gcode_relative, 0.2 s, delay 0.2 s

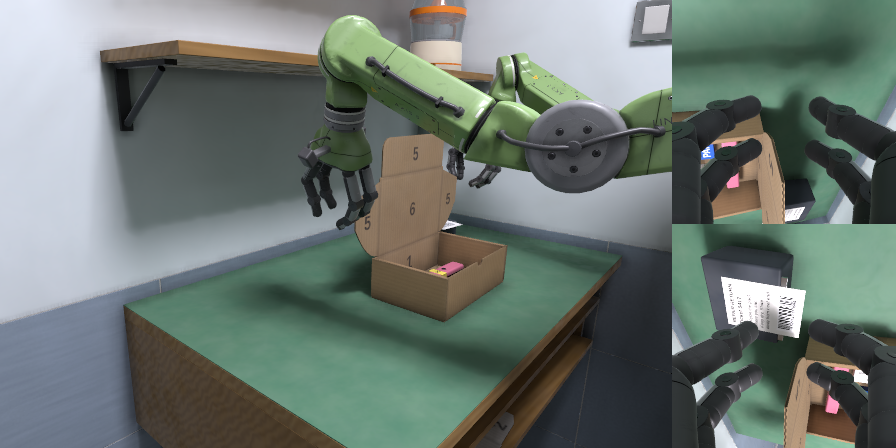R 605 -235 190, 26 21 -94, -97 3 -25, 35, tips 18 -26 147, 18 26 147, -18 25 146, -18 -26 147. L 596 237 189, 26 -20 -95, 97 7 25, 33, tips 19 25 147, 18 -24 146, -18 -25 146, -18 25 146. Base. Camera 97 794 366, 65 -72 -26, -74 -67 1

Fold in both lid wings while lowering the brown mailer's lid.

T1 G91 G1 X1.1 Y27.7 Z-1.3 A0.0 B0.0 C0.0 S25.7
T1 M100 (thumb) 0.0 4.6 0.0
T1 M100 (index) 0.0 -3.6 0.0
T1 M100 (middle) 0.0 -4.0 0.0
T1 M100 (ring) 0.0 3.5 0.0
T2 G91 G1 X1.8 Y-27.2 Z-1.3 A0.0 B0.0 C0.0 S24.9
T2 M100 (thumb) 0.0 -3.5 0.0
T2 M100 (index) 0.0 3.2 0.0
T2 M100 (middle) 0.0 3.2 0.0
T2 M100 (ring) 0.0 -3.1 0.0
